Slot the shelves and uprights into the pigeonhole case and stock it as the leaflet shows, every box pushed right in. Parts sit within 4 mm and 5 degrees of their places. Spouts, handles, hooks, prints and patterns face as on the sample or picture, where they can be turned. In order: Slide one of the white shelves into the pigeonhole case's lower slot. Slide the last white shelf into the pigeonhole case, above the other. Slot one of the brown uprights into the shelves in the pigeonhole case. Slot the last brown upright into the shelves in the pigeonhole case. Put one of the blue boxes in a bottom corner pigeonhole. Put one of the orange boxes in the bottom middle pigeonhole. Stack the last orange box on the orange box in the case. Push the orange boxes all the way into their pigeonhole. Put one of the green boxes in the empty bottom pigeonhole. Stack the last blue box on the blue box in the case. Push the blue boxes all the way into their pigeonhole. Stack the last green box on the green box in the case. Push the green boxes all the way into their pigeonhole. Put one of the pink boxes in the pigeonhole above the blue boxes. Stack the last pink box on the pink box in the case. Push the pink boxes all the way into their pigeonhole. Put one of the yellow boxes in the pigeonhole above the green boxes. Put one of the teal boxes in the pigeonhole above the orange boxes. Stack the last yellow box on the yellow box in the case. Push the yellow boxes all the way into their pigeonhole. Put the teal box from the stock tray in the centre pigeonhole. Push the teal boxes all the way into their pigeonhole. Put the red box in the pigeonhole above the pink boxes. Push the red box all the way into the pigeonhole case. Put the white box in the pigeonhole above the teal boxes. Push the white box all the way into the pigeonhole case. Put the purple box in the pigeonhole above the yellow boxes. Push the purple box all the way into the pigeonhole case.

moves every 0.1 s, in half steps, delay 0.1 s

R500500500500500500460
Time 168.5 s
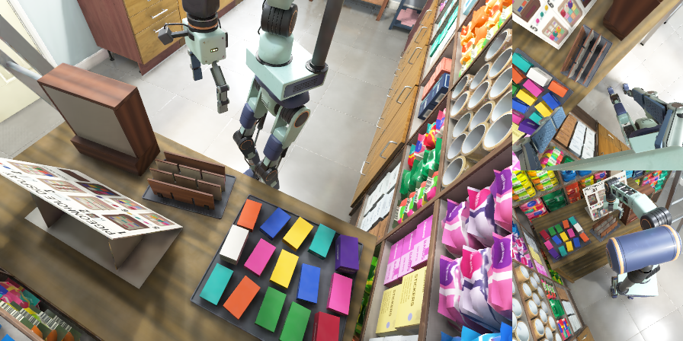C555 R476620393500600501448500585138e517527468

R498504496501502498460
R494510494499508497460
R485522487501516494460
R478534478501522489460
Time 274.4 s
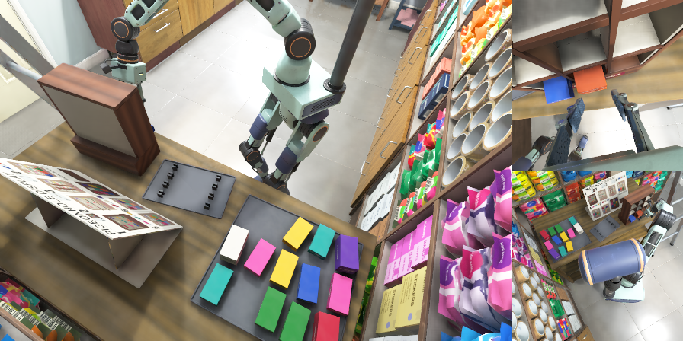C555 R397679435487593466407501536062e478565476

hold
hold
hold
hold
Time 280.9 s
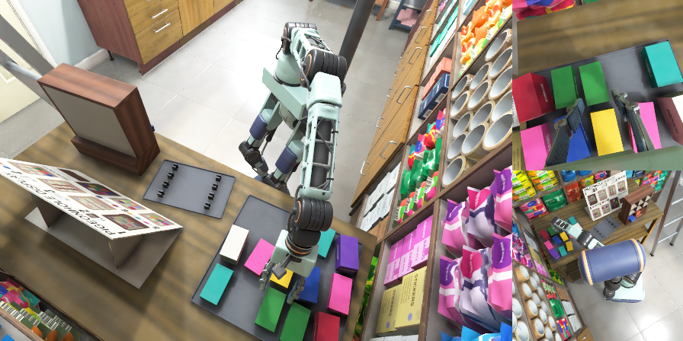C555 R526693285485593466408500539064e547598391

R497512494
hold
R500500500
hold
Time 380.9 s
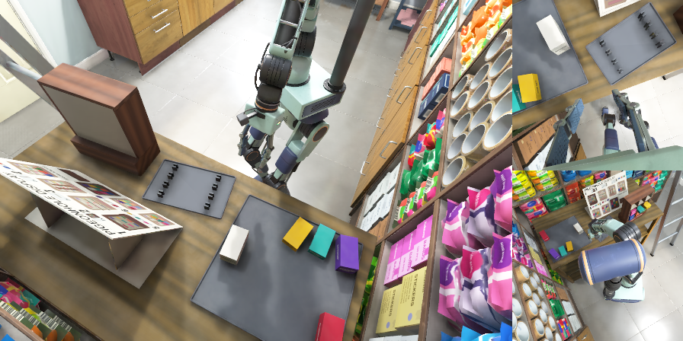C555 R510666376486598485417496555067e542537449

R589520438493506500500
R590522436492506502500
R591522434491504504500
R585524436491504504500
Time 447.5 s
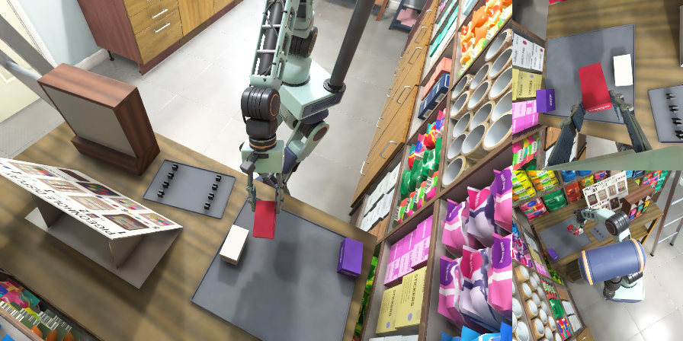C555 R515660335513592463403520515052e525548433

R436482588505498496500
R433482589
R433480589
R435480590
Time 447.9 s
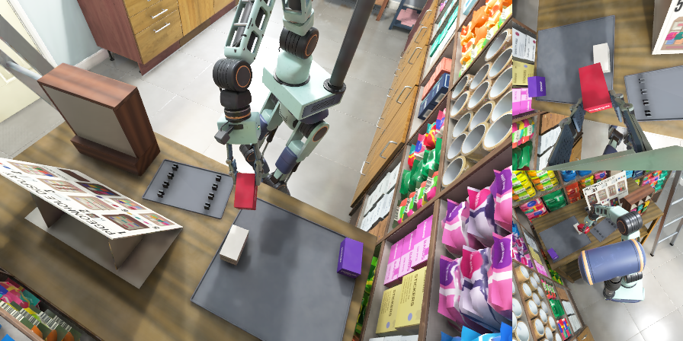C555 R501656354516593466403521514052e522542445

R436482588
R436484588
R434482587499502502500
R433482589497504505500
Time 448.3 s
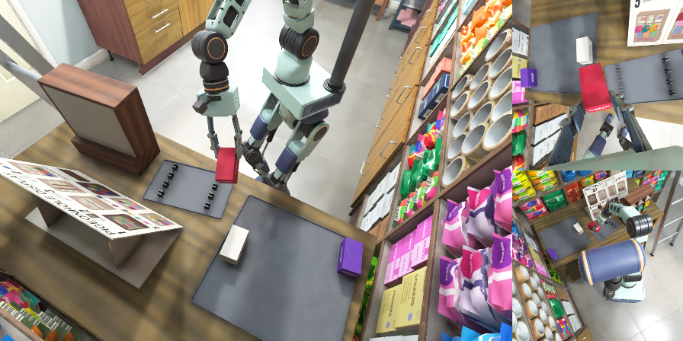C555 R488652373516593466403522514052e522539456

R434482587497504505500
R432482586497504505500
R431484585495506504500
R432484586494506506500
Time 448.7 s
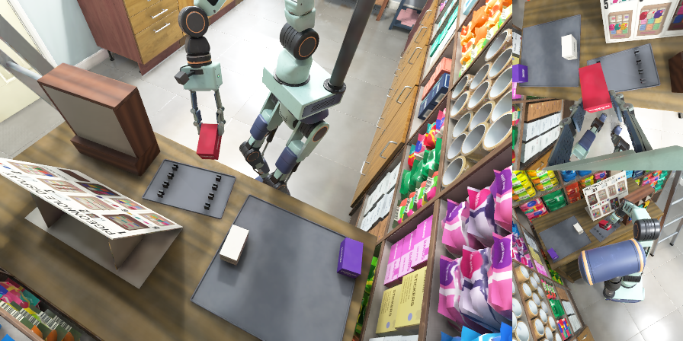C555 R473648393512592462403519516052e524536465

R432482583493506508500
R431482585492508509500
R429484584492508509500
R427484583492508509500
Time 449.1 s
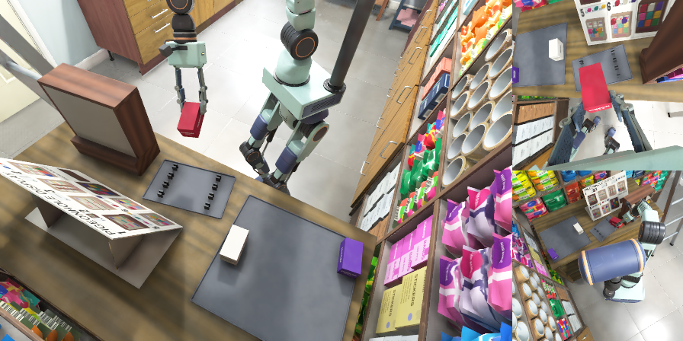C555 R458644411505590457403515520052e525535470

R427484580490510510500
R425484579489510512500
R421484577488510514500
R418482571488512514500
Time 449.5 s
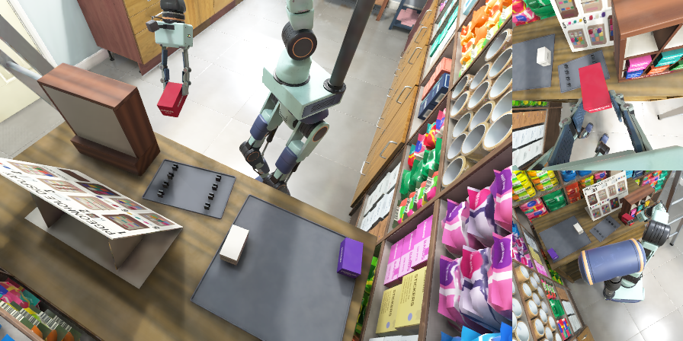C555 R443641429495586450404509526052e522536475

R413484559486514513500
R414484538486512513500
R434490511489510512500
R462496485492506509500
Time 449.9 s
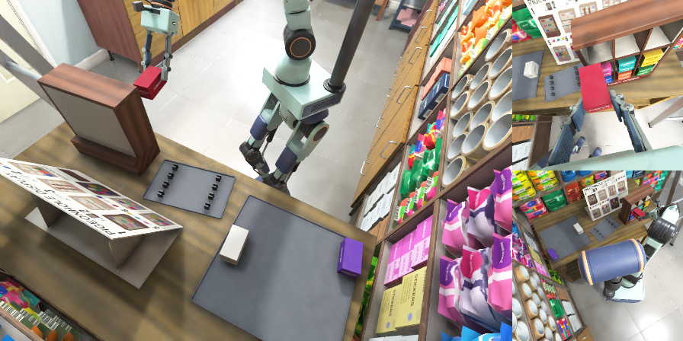C555 R424638442482580442406503533052e514539478

R487498483
R497498494
hold
hold
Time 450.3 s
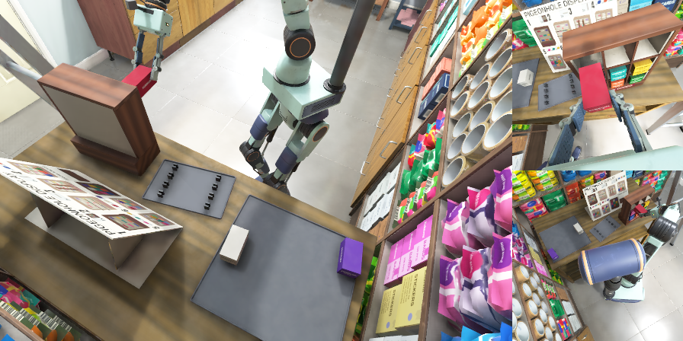C555 R419637440478577440407501536052e512540479

hold
hold
hold
R496500486500502500500
R491502472
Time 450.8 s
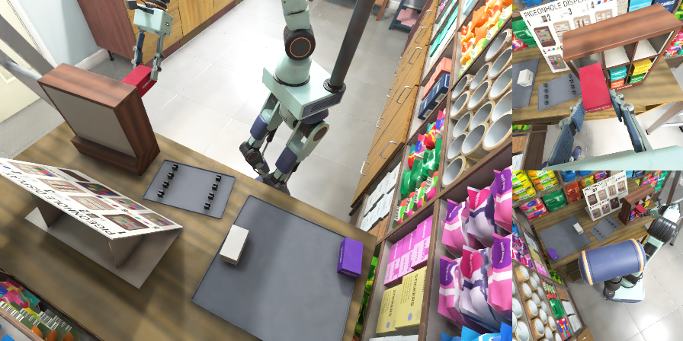C555 R419637440477577440407501536052e512539478

R485502454
R479500444
R476500440
R478502441
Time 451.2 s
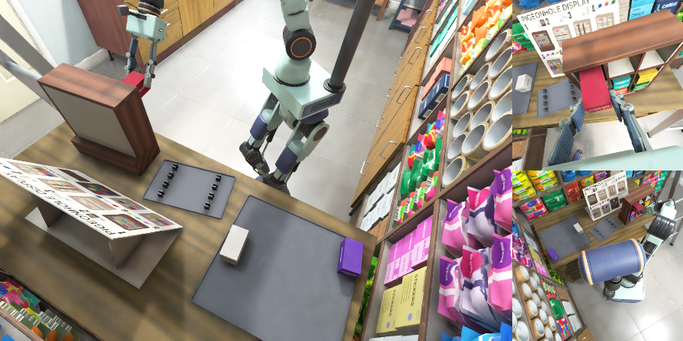C555 R415637429477577441407501537052e509541476

R483502453
R489506471
R495508485497500501500
R498508496
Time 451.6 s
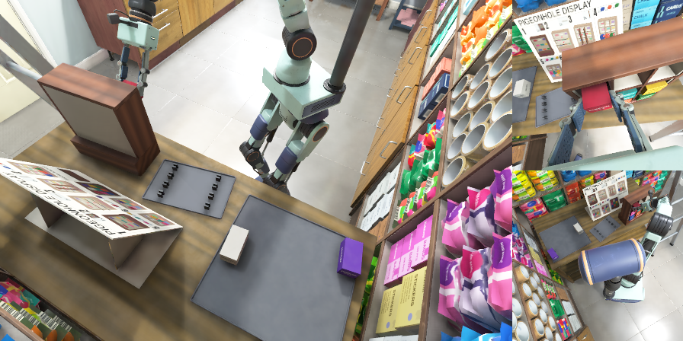C555 R412639421477577441407501537052e505543473

R499506502
hold
hold
R502502501500500500510
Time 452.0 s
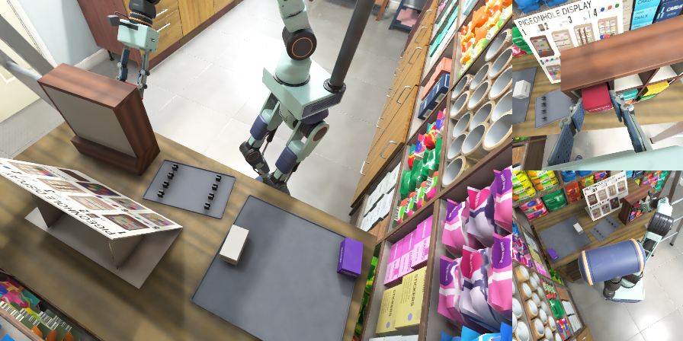C555 R412640420477576440407501536052e504543473

hold
R500500500
hold
hold
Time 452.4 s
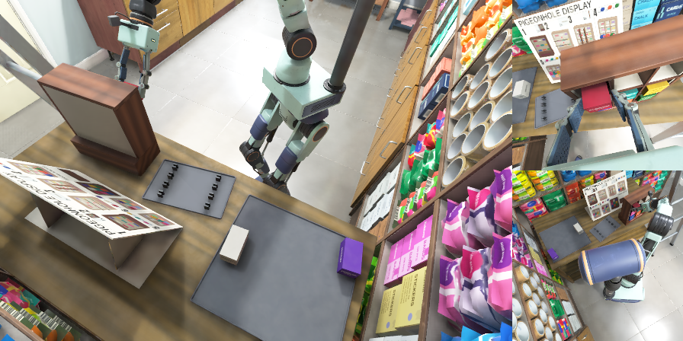C555 R412640421477576440407501536062e505543473

hold
R504502509
R509506521
R512508535
R516510541502500501500
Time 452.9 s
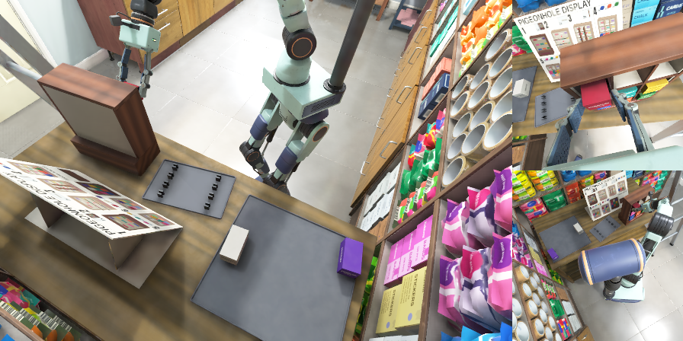C555 R413640423477576440407501537062e505543474

R512508532
R504504516
hold
hold
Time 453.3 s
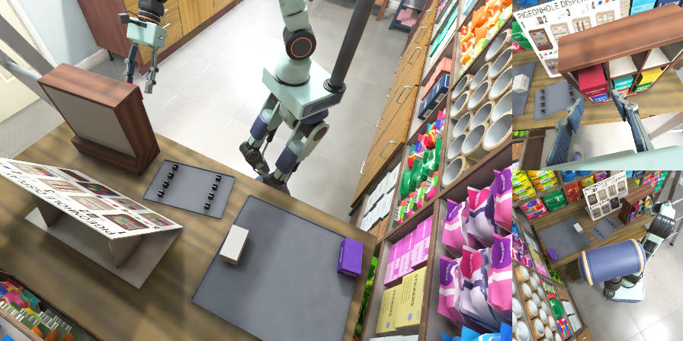C555 R415642429477577440407500537062e507542476

R500500500
R502500501500500500468
hold
hold
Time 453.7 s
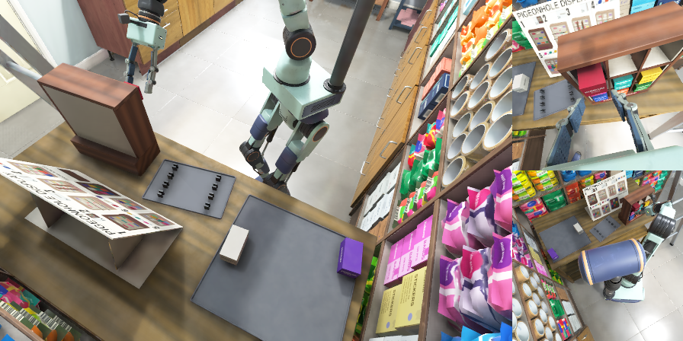C555 R415642429477577440407500537056e507542476

hold
hold
hold
R499500497
R495500488
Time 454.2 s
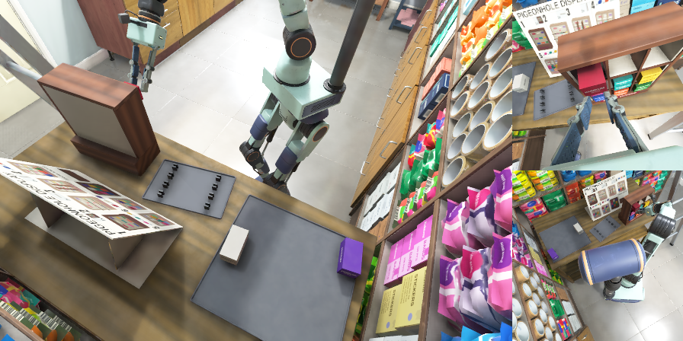C555 R415642429477577440407500537030e507542476

R492500477
R487500470
R487500467
R492500474
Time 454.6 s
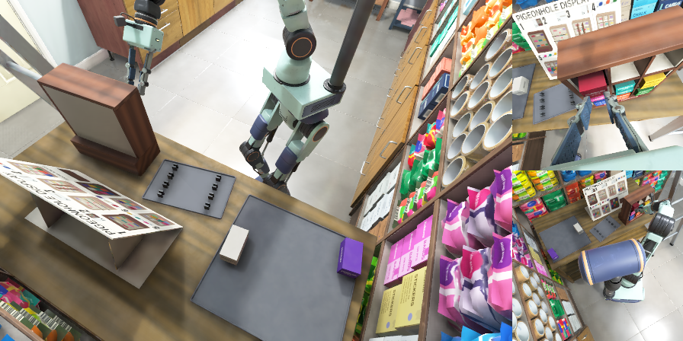C555 R413642424477577440407500537030e505543475

R496502486
hold
hold
hold
R507500516500500500537
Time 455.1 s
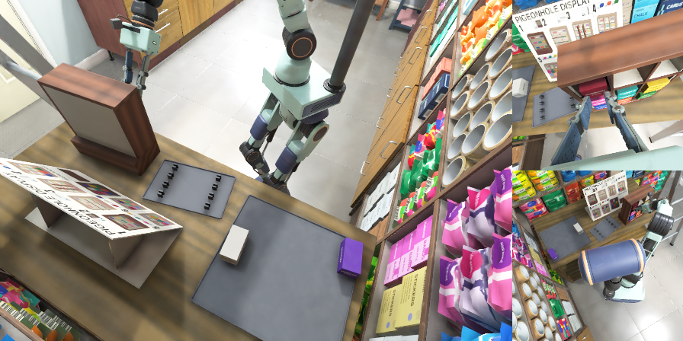C555 R412642422477577440407500537030e504543473

R518502529
R551512524504500498500
R581526503506500497500
R597534475509500496500
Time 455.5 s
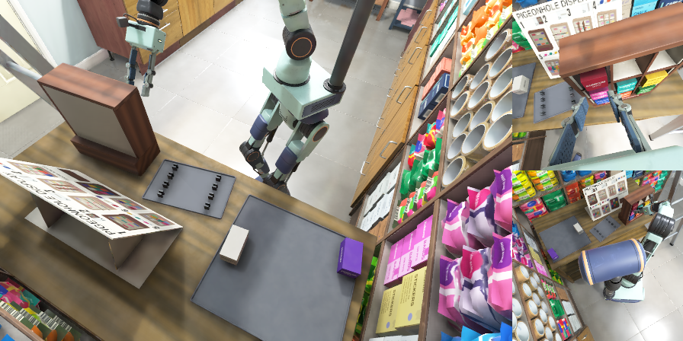C555 R417643426477577441407501537053e508542475

R595534455511498497500
R589532441512498495500
R585530436512500495500
R583530428512500495500
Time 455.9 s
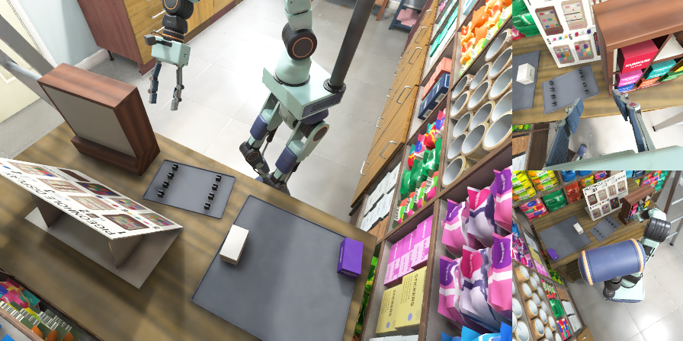C555 R437650417479582447407500536067e519537472

R579530426512500495500
R578528420510498494500
R572526419509500496500
R572526419507500495500
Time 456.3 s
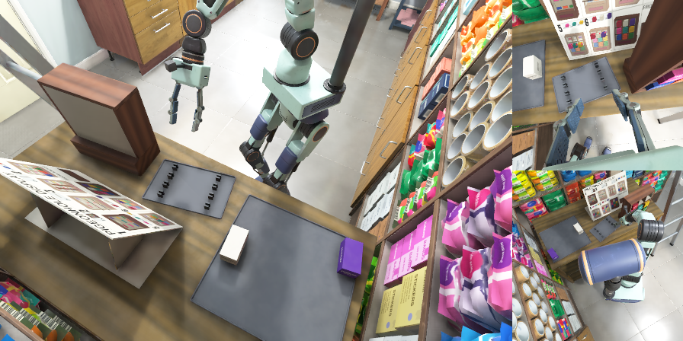C555 R455657401482587454407500536067e524536467

R572526414507500495500
R569524412506500497500
R566524413504500498500
R565522410e516516436
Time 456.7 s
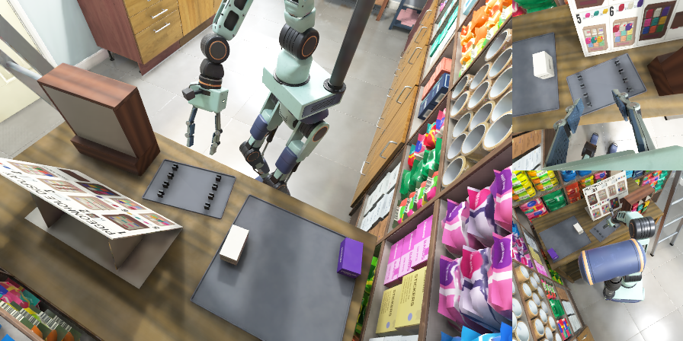C555 R470662382484590460407500536067e525538457

R563522410501500498500e522518430
R563522407503500499500e522522430
R561524406503500499500e525528429
R559526405501500498500e529532429
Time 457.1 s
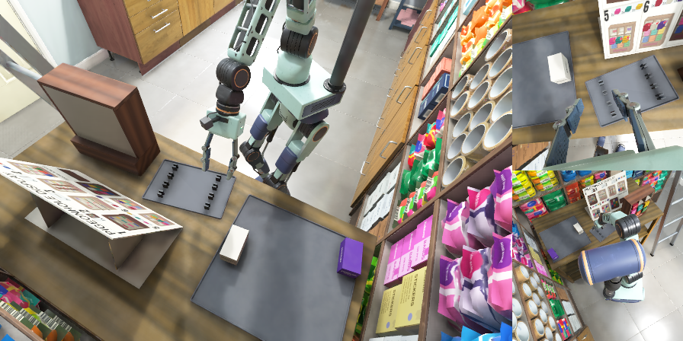C555 R483667363485591462407500536067e529542443

R558526407501500498500e532536428
R554526409503500499500
R548526412503498499500
R533526434
